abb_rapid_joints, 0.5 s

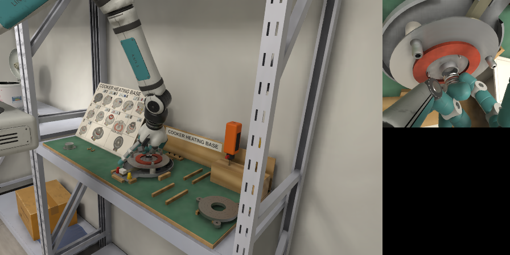R joints 17 40 114 54 31 -126, 563 -48 77, 22 37 -90, 45 79 43, 38, tips 0 29 97, 112 -37 129, 17 19 147, -17 20 147, 17 6 113. Torso joints 839. Base. Camera -56 -703 451, 77 58 -28, 62 -78 6
MoveAbsJ [17.5,39.8,114.3,54.0,31.0,-126.0], vmax, fine, tool0;
g_MoveTo 38.0;
Set_thumb [0.0,29.2,96.7];
Set_index [112.1,-36.5,129.3];
Set_middle [16.7,18.9,146.8];
Set_ring [-17.2,20.2,147.3];
Set_little [16.9,5.9,113.2];
Set_torso [839.0];
Set_base [0.0,0.0,0.0];

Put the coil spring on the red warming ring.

MoveAbsJ [17.5,40.6,114.1,54.7,30.7,-126.8], vmax, fine, tool0;
g_MoveTo 22.9;
Set_thumb [0.0,27.6,100.1];
Set_index [111.2,-36.3,129.7];
Set_middle [8.2,17.2,144.4];
Set_ring [-8.4,18.0,144.6];
Set_little [19.6,6.7,108.1];
